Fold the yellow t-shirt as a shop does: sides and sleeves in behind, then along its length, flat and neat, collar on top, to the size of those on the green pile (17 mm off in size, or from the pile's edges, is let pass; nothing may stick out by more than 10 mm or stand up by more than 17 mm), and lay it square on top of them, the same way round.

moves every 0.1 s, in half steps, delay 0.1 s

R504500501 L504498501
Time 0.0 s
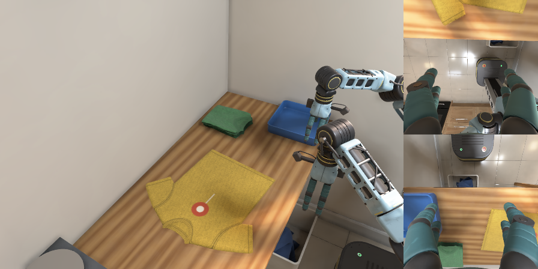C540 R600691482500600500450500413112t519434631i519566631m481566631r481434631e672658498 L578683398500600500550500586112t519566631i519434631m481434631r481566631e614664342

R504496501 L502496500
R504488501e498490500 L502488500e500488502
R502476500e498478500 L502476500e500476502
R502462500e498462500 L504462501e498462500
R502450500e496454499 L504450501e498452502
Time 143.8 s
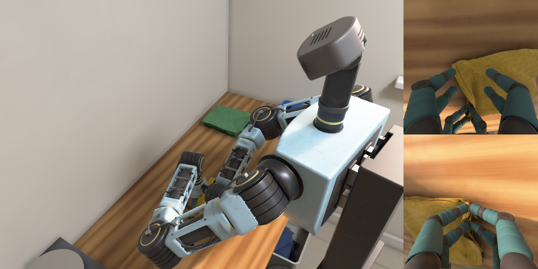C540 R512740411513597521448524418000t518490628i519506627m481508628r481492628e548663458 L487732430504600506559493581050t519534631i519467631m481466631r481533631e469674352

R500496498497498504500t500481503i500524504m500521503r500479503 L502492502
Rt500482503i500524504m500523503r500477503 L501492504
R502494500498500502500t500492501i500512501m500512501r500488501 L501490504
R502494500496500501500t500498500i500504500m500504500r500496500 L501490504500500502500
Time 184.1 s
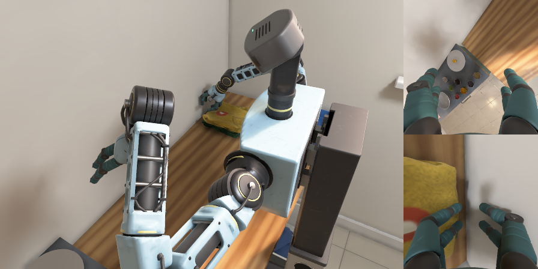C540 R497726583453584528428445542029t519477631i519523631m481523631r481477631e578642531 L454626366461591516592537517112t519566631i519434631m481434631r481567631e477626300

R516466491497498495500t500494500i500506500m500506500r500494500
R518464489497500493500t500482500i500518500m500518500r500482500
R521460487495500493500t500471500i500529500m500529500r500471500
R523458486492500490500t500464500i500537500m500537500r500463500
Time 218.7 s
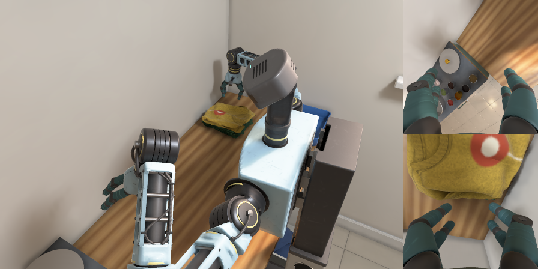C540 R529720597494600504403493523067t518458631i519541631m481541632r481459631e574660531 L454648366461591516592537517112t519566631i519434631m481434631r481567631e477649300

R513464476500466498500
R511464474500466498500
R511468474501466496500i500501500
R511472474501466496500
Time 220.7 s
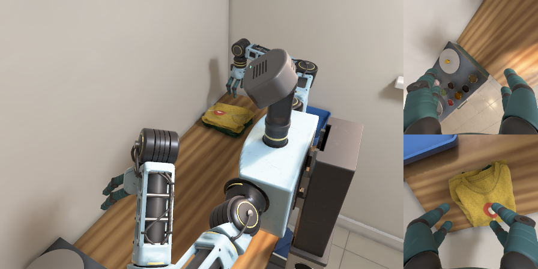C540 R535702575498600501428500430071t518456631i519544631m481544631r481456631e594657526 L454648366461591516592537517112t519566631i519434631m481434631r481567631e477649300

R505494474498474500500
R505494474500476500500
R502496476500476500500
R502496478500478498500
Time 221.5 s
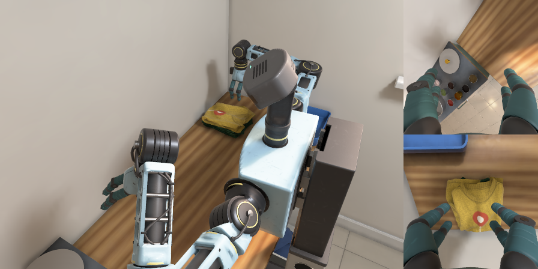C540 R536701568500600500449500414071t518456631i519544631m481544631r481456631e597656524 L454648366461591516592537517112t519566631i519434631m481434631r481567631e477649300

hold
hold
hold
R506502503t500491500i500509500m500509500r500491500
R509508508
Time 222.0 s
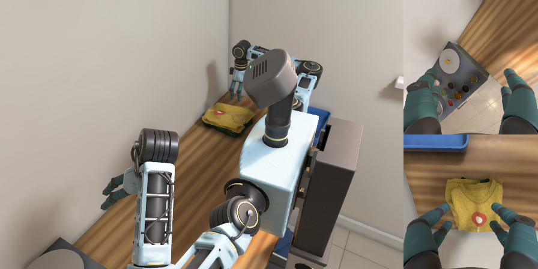C540 R536701568500600500451500413072t518456631i519544631m481544631r481456631e598656524 L454648366461591516592537517112t519566631i519434631m481434631r481567631e477649300

R514512513498502500500i500508500r500492500
R515516517
R517522519498500502500
R518526522
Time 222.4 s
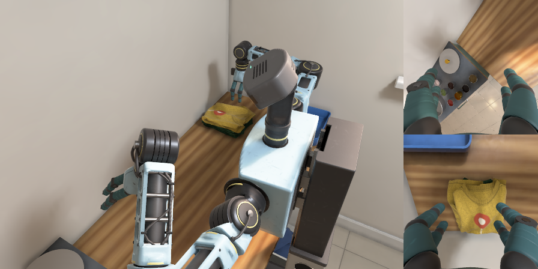C540 R538704570500600499450499413089t518447631i519552631m481552631r481448631e598656524 L454648366461591516592537517112t519566631i519434631m481434631r481567631e477649300

R518530522498500502500
R519532520
R517534519498502502500
R517536517
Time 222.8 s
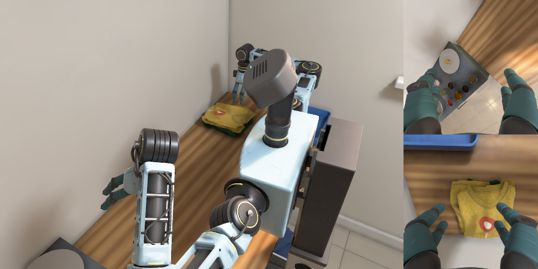C540 R540709574499600498450498413089t518447631i519553631m481552631r481447631e598656524 L454648366461591516592537517112t519566631i519434631m481434631r481567631e477649300

R515538517498500502500
R514538515
R512538510498500502500
R511536508497500504500
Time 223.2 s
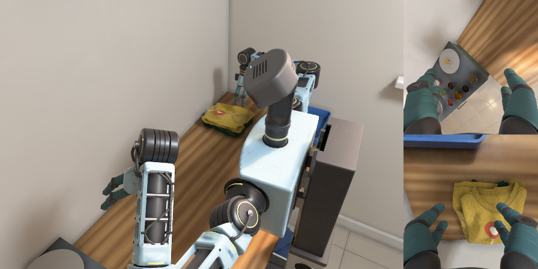C540 R543716577498600496450496414089t518447631i519553631m481552631r481447631e597657524 L454648366461591516592537517112t519566631i519434631m481434631r481567631e477649300

R509532506
R507530505498500502500
R506526503498500502500
R504520501
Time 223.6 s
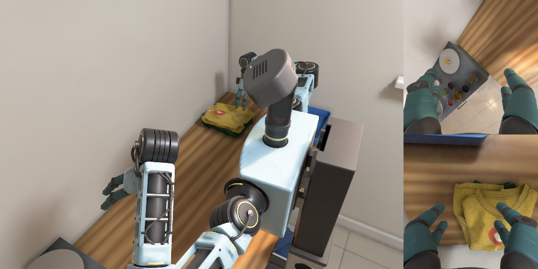C540 R544722578497600494450493414089t518447631i519553631m481552631r481447631e596657525 L454648366461591516592537517112t519566631i519434631m481434631r481567631e477649300

R504512501
hold
hold
hold
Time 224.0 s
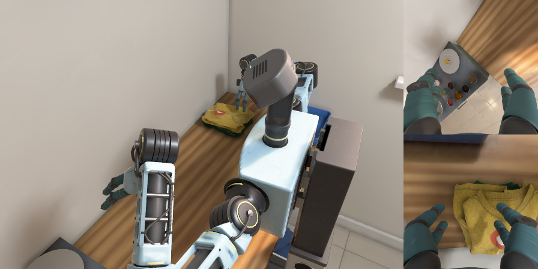C540 R544724579497600494450493414089t518447631i519553631m481552631r481447631e596657525 L454648366461591516591537517112t519566631i519434631m481434631r481567631e477649300

R501504496
R503510494502500500500
R503516492502500498500
R505520493504500499500
R505522493
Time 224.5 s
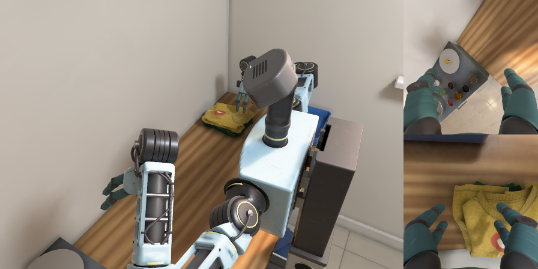C540 R544726578497600495450494414089t518447631i519553631m481552631r481447631e596657525 L454648366461591516592537517112t519566631i519434631m481434631r481567631e477649300

R505524493
R503522492502500498500
R503518492m500499500
R501514492504500499500t500506501i500491501m500490501r500509501
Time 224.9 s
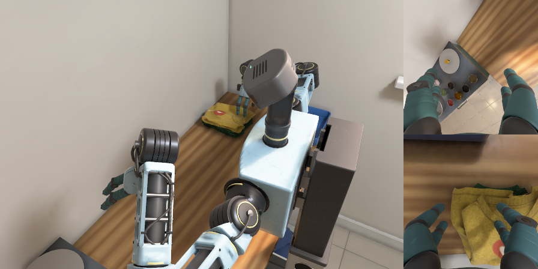C540 R545730577498600496450495414089t518447631i519553631m481552631r481447631e597657525 L454648366461591516592537517112t519566631i519434631m481434631r481567631e477649300

R500510490t500504500i500496500m500496500r500504500
R500506490t500502500i500498500m500497500r500503500
R498502489t500511500i500484500m500483500r500517500
R497500491t500503500i500498500m500498500r500502500
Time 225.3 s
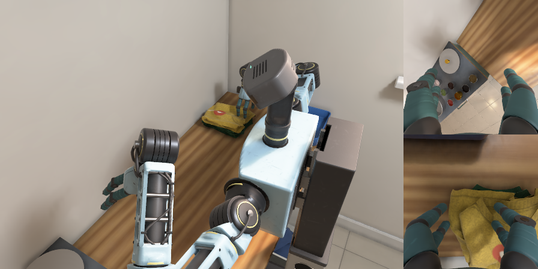C540 R545732576498600498450497414081t518451631i519548632m481547631r481452632e597657524 L454648366461591516592537517112t519566631i519434631m481434631r481567631e477649300

R497500493t500509500i500487500m500486500r500514500
R497500493t500500499i500502499m500504499r500497499
R497498491t500502499i500500499m500501499r500500499
R497498491i500502499
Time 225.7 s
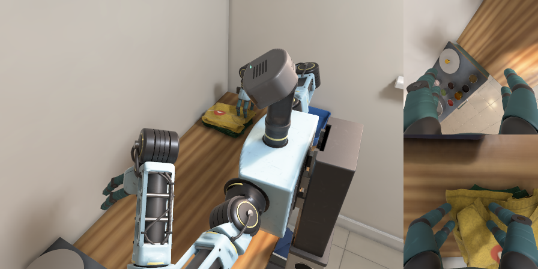C540 R544732575498600498450497414065t518459631i519539632m481539632r481461632e597657524 L454648366461591516592537517112t519566631i519434631m481434631r481567631e477649300

R497498491m500499500
R497498491t500511499i500484498m500483498r500517498
R497498491t500522497i500467493m500466493r500533493
R499498492t500534491i500452481m500452481r500549481
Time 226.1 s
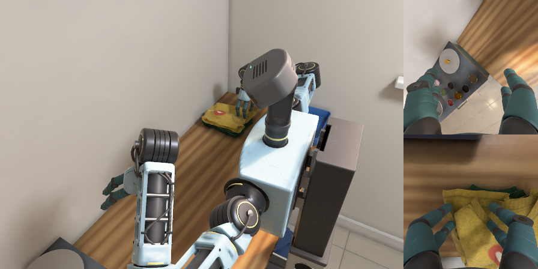C540 R544732574498600498450497414054t518464630i519534631m481533631r481466631e598657524 L454648366461591516592537517112t519566631i519434631m481434631r481567631e477649300

R499498492t500529491i500461482m500461482r500539482
Rt500517495i500480492m500480492r500520492
Rt500476506i500534510m500530507r500470507
Rt500469506i500543510m500538507r500463507
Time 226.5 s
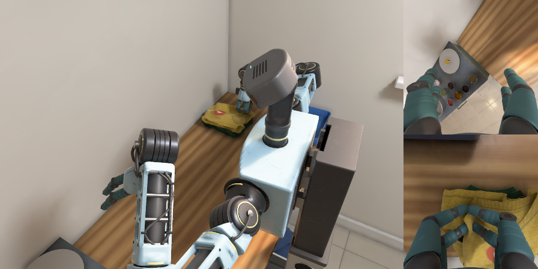C540 R543732573498600498450497414000t518488626i519503622m481508625r481491625e598657524 L454648366461591516592537517112t519566631i519434631m481434631r481567631e477649300

Rm500542504r500459504
Rt500491501i500517502m500516501r500485501
Rt500502500i500501500m500499500r500501500
Ri500495500m500492500r500508500
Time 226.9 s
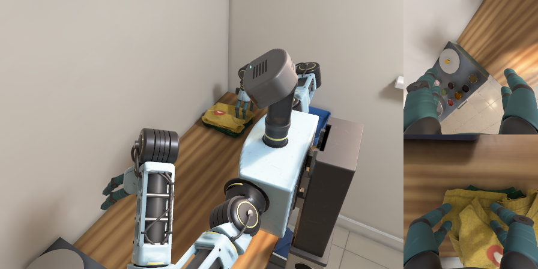C540 R543732573498600498450497414064t518460631i519541631m481544631r481456631e598657524 L454648366461591516592537517112t519566631i519434631m481434631r481567631e477649300

hold
hold
Rt500501500
R500502498
R500506498496500501500
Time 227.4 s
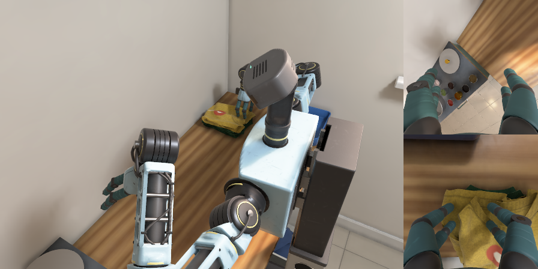C540 R543732573498600498450497414056t518464631i519536632m481537631r481463631e598657524 L454648366461591516592537517112t519566631i519434631m481434631r481567631e477649300

R500510498493500503500
R500510498493500505500
R500510498493498503500
R501510496495500503500m500499500
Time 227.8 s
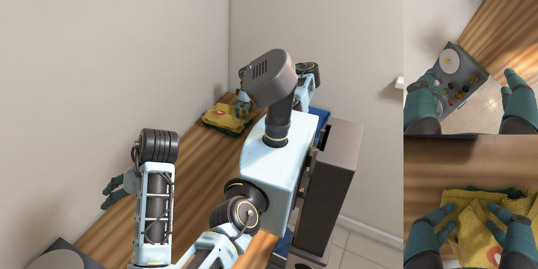C540 R543734573497600494450493414056t518464631i519536632m481537631r481464631e597657524 L454648366461591516592537517112t519566631i519434631m481434631r481567631e477649300

hold
R501506496r500501500
R500504498r500502500
hold
R500502498
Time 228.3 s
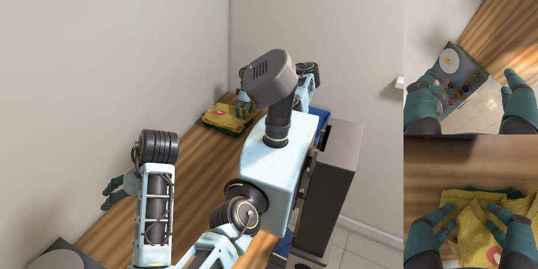C540 R543734573496600494450492414057t518463631i519536632m481536631r481463631e597657524 L454649366461591516592537517112t519566631i519434631m481434631r481567631e477649300

Rr500503500
Rt501501500
hold
Rt501502500m500499500
Rm500499500
Rm500499499r500503500
Rt500502500
Rm500500499
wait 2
R501502496m500499501
R499502494t500511498i500483497m500483498r500517497
R497502491t500522495i500468491m500468492r500532491
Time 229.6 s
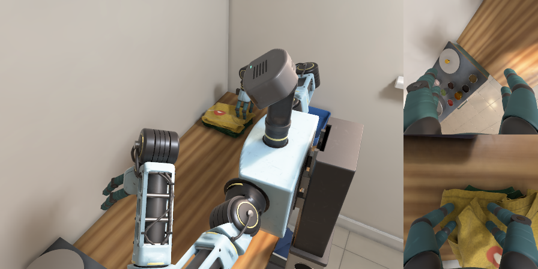C540 R543734573496600493450492414056t519464631i519536632m481536630r481464631e597657524 L454648366461591516591537517112t519566631i519434631m481434631r481567631e477649300

R497500491t500533489i500453479m500454479r500547479
R496500491500498500500t500529489i500461479m500461479r500541479
R497500491t500516495i500481491m500480491r500520491
R497500491t500510499i500490497m500484494r500516494
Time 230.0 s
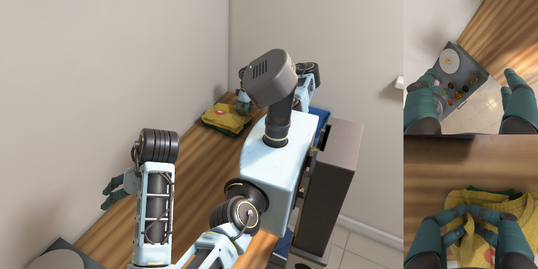C540 R543734572496600493450492414000t519488625i519504623m481509625r481491625e597657524 L454648366461591516592537517112t519566631i519434631m481434631r481567631e477649300

R497500491502500500500t500503501i500497501m500492499r500508499
R497500491t500494503i500509505m500505503r500496503
R497500491t500488504i500517506m500514504r500487504
R497498491500500498500t500487504i500519506m500516504r500486504
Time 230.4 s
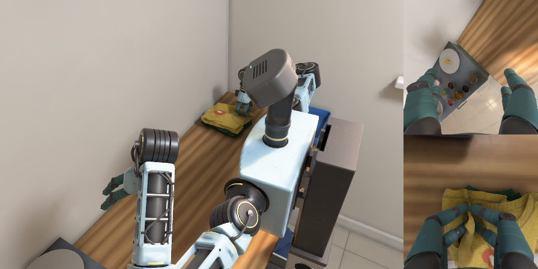C540 R542734571496600494450492413002t519488628i519506626m481509627r481489627e598657524 L454648366461591516591537517112t519566631i519434631m481434631r481567631e477649300

Rt499489502i500513503m500516504r500487503
Rt499491502i500506501m500513503r500491502
R502504500m500510502r500494501
R502504500t500496501r500495501
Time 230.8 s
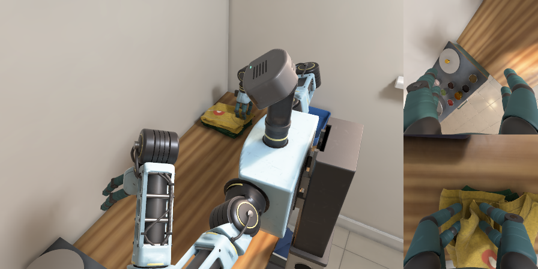C540 R541734570497600494450493413031t518476631i519523631m481524631r481477631e598657524 L454648366461591516592537517112t519566631i519434631m481434631r481567631e477649300

hold
Rm500502500
Rm500501500
Rm500499500
Rr500497501
Rt500498500m500498499
R502500500t500495500i500503500m500500499r500495500
R502498500
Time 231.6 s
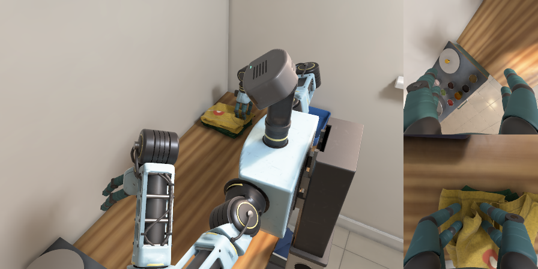C540 R541734570497600494450493413032t518475631i519524631m481527631r481475631e598657524 L454648366461591516592537517112t519566631i519434631m481434631r481567631e477649300

R502496500i500502500r500495500
R502490500500500502500t501498500
R502484500t500502499i500495499m500496499r500504499
R504478501498500502500t500510497i500485496m500486496r500516496
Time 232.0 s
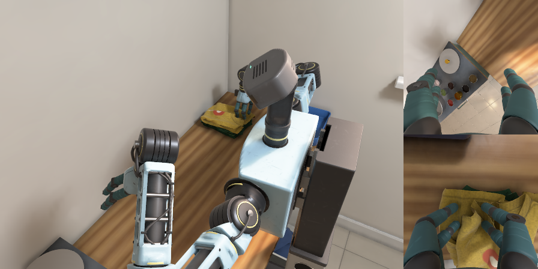C540 R541733570496600494450493413039t519471631i519526631m481528631r481471631e598657524 L454648366461591516592537517112t519566631i519434631m481434631r481567631e477649300

R504474501498500502500t500518495i500475491m500475492r500527491
R506470501498500502500t500500501i500504501m500502501r500498501
R506470501497500504500i500512503r500490503
R508470503495500503500
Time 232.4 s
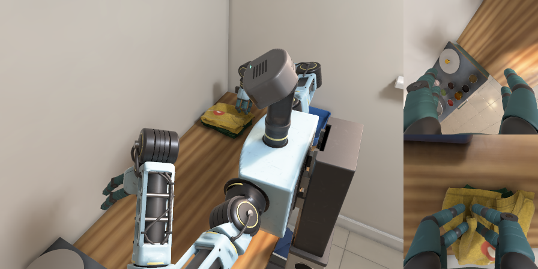C540 R542729570495600493450491414016t519481629i519513628m481515628r481485628e599657524 L454648366461591516592537517112t519566631i519434631m481434631r481567631e477649300

R507470505
R509470506496500501500
R511472504496500501500
R511474504
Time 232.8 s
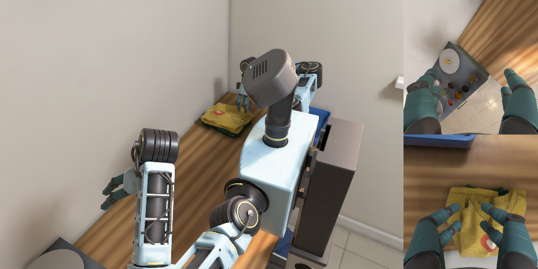C540 R543724571494599490451488414035t519474631i519525631m481525631r481474631e599656523 L454648366461591516592537517112t519566631i519434631m481434631r481567631e477649300

R511476506498502502500
R511480504498500502500
R509484504
R506490501
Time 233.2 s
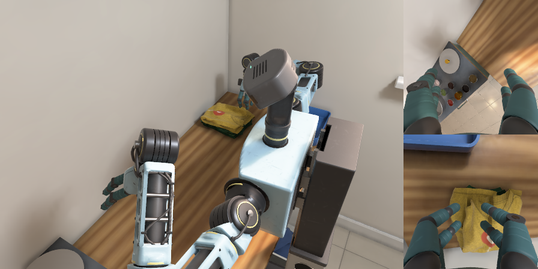C540 R545720572493599488451486414035t519474631i519526631m481526631r481474631e600656523 L454648366461591516592537517112t519566631i519434631m481434631r481567631e477649300

hold
hold
hold
R504498503498500502500t500497500i500503500m500504500r500497500
R505500507495500503500
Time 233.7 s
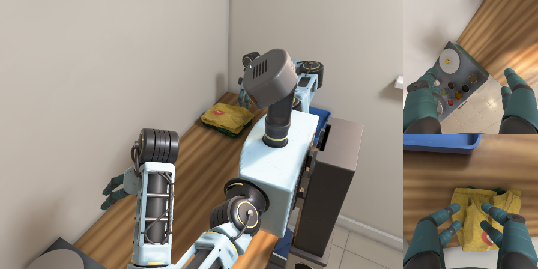C540 R545719573493599488451486414035t519474631i519526631m481526631r481474631e600656523 L454648366461591516592537517112t519566631i519434631m481434631r481567631e477649300

R508502514493500505500i500503500m500503500
R509504518493500505500
R509506520491500504500
R510508522491502506500
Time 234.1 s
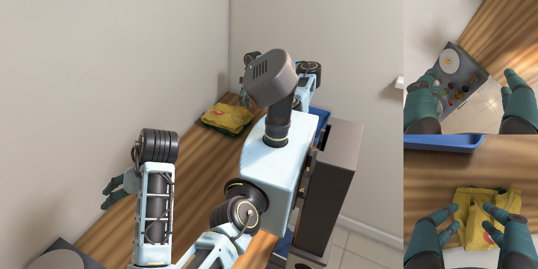C540 R546720575490598484451481415041t519471631i519529631m481529631r481472631e598656524 L454648366461591516592537517112t519566631i519434631m481434631r481567631e477649300

R510510522489502506500
R510512522489500506500
R509514518489500506500
R507516516491500506500
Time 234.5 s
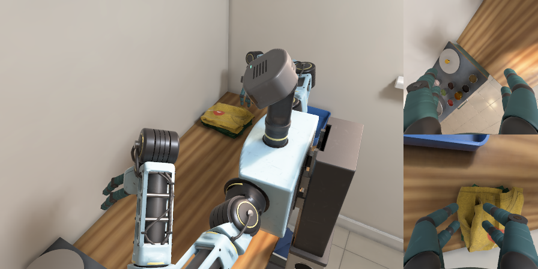C540 R548722579487596477452473417041t519471631i519529631m481529631r481471631e594658526 L454648366461591516591537517112t519566631i519434631m481434631r481567631e477649300

R506518513491500506500
R506520513491500506500
R504522509493500505500
R505522507493500505500
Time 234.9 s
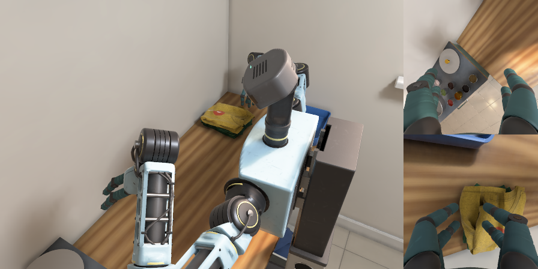C540 R548725582483594471453466418041t519471631i519529631m481529631r481471631e588660528 L454648366461591516591537517112t519566631i519434631m481434631r481567631e477649300

R503518505495500503500
R504514503495500503500
hold
R502504500
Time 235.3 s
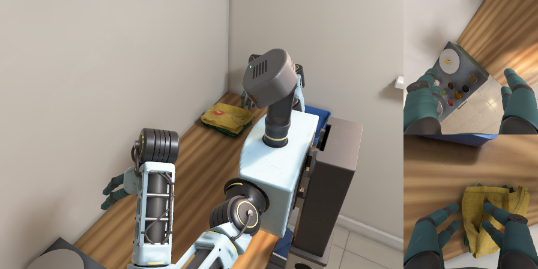C540 R549728583481593468454463420041t519471631i519529631m481529631r481471631e584662529 L454648366461591516591537517112t519566631i519434631m481434631r481567631e477649300

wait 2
R500498498
hold
R500500498
R500504500500500498500
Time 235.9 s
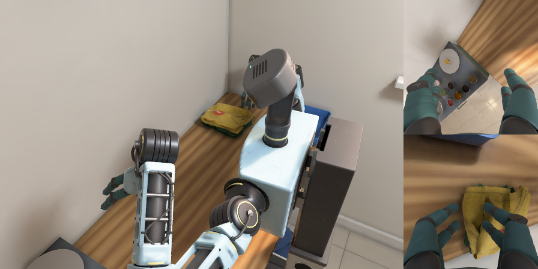C540 R549729583481593468454462420041t519471631i519529631m481529631r481471631e583662530 L454648366461591516591537517112t519566631i519434631m481434631r481567631e477649300

R500510502
R497516504498500500500
R497520504
R498522502498500502500
